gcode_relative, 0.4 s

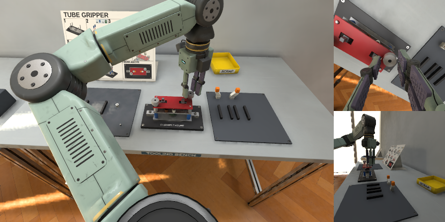R 653 -77 974, 0 0 -100, 54 -84 0, 33. Base. Camera 236 1 1319, 68 1 -73, 1 -100 0

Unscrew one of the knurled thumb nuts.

G91 G1 X-0.1 Y0.1 Z0.6 A-0.2 B-0.1 C-51.4 S33.2
